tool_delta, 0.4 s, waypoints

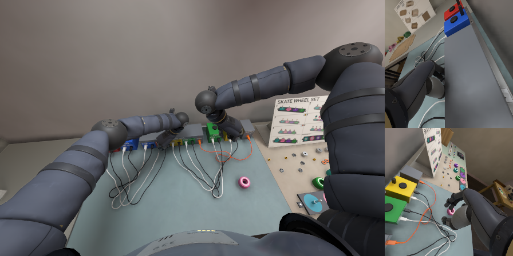R 151 447 337, 1 100 6, 99 0 -11, 25, tips 15 27 125, 24 67 125, 6 67 125, -10 41 66, -22 40 59. L -156 638 412, -1 100 5, 91 -1 41, 3, tips 5 -40 122, 23 -57 126, -1 -60 127, -10 -42 56, -22 -42 51. Base. Head -7 50. Camera 681, 0 76 65, 100 0 0

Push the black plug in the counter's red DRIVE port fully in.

R505500503499499500501t500500500i500501500r500500500l500500500 L497498499500499511497t514470485i498517492m506521490r500500500l500500500 B500500500
